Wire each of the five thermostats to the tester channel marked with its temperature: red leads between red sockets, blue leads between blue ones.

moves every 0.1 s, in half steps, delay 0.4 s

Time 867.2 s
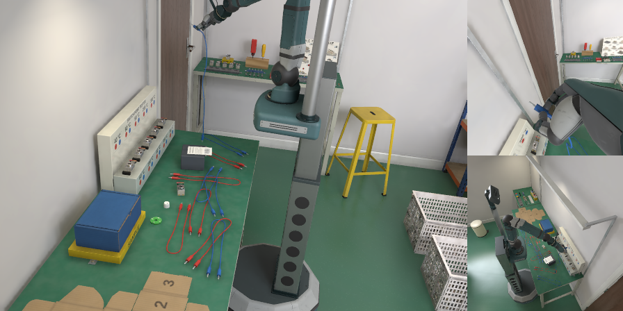C528 R467607757425565494510521597000t519536606i518557608m507545562e565541672

hold
hold
hold
hold
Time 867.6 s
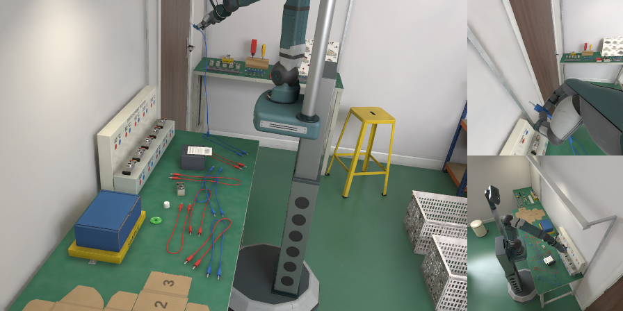C528 R466607757425565494510521597000t519536606i518557608m507545562e565541672

hold
hold
hold
hold
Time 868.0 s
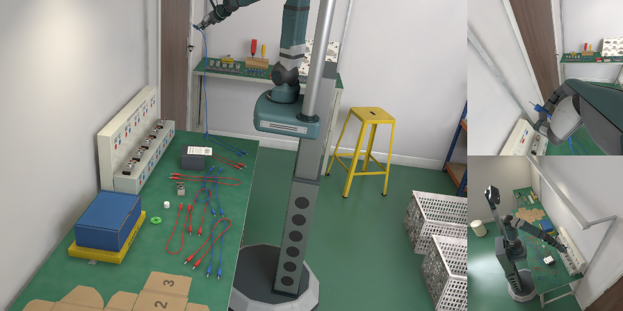C528 R466607757425565494510521597000t519537606i518557608m507545562e565541672

hold
hold
hold
hold
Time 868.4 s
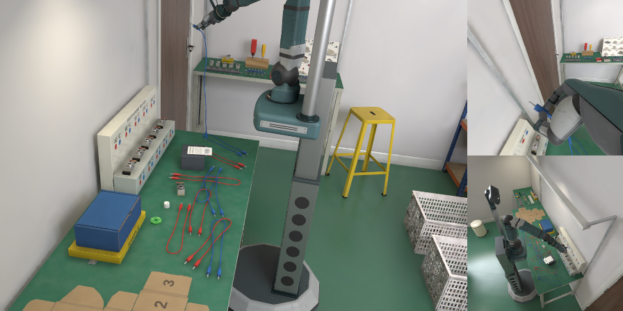C528 R466607757425565494510521597000t519537606i518557608m507545562e565541672

hold
hold
hold
hold
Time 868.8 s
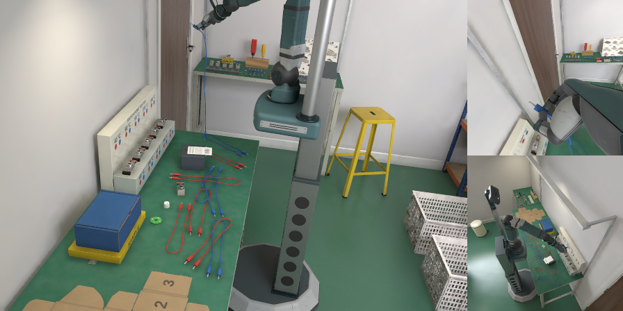C528 R466607757425565494510521597000t519537606i518557608m507545562e565541672

hold
hold
hold
hold
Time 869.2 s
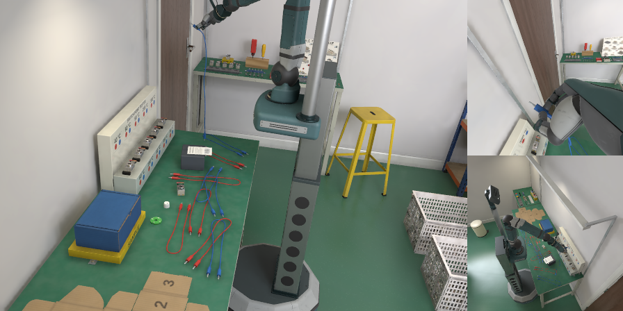C528 R466607757425565494510521597000t519536606i518557608m507545562e565541672

hold
hold
hold
hold
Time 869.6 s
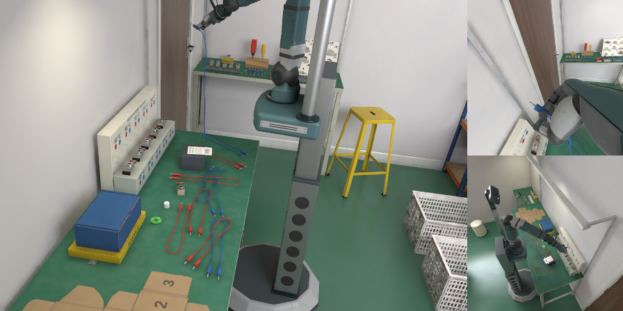C528 R466607757425565494510521597000t519536606i518557608m507545562e565541672

hold
hold
hold
hold
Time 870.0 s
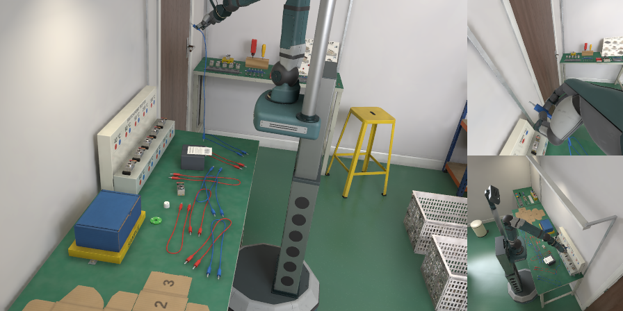C528 R466607757425565494510521597000t519536606i518557608m507545562e565541672

hold
hold
hold
hold
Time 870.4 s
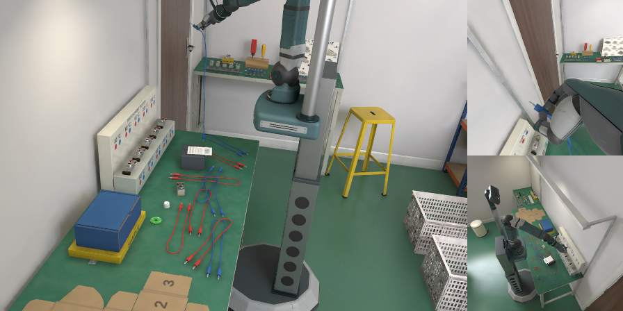C528 R466607757425565494510521597000t519536606i518557608m507545562e565541672

hold
hold
hold
hold
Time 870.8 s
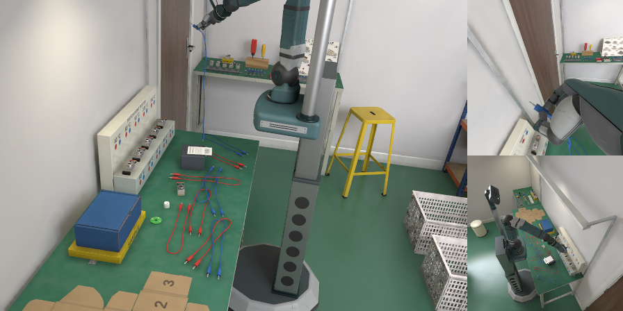C528 R466607757425565494510521597000t519536606i518557608m507545562e565541672

hold
hold
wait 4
R510516501500502500500
R522534501500504500500
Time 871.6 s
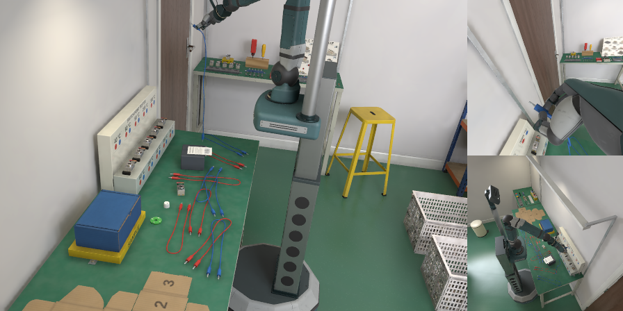C528 R466607757425565494510521597000t519536606i518557608m507545562e565541672

R531550500499504498500
R536562501497504495500
R544578503496506493500
R553592505495508491500
R561606507493510488500
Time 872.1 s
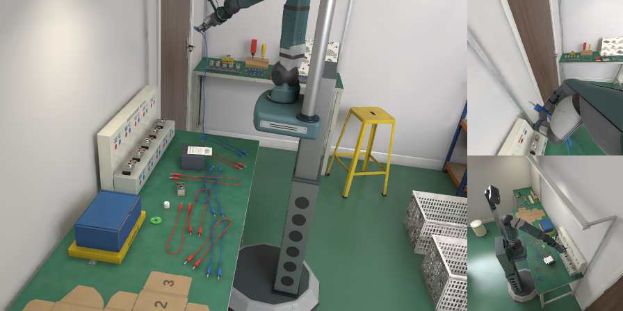C528 R468610757424565495511521597000t519536606i518557608m507545562e565541672

R567616506490510487500
R568620507490510487500
R565622507490510487500
R557624509489508486500
